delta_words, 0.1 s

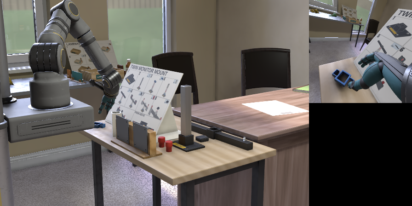R -232 431 1821, -44 88 18, 36 0 93, 56, tips 13 5 105, 20 74 105, 6 74 105. Base. Camera 514, 0 22 98, 100 2 0

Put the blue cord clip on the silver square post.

R left 3 down 11 tipaway 1 cw 4 tipleft 3 close 1t500500500i500500500m500500500 B500500500
